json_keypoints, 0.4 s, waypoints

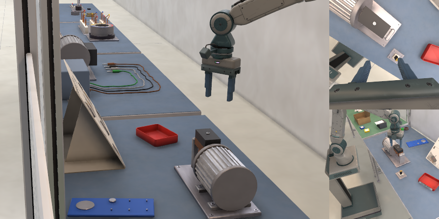R 512 -177 1094, 0 0 -100, 78 -62 0, 64. Base. Camera 809 1425 1570, -8 -95 -31, -100 7 3
{"arm": {"points": [511.9, -177.6, 1214.4, 479.3, -150.9, 1094.4, 545.2, -203.5, 1094.5]}, "base": [0.0, 0.0, 0.000]}

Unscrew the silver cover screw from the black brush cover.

{"arm": {"points": [535.2, -125.2, 1191.5, 518.1, -86.8, 1071.5, 552.8, -163.5, 1071.6]}, "base": [0.0, 0.0, -0.001]}
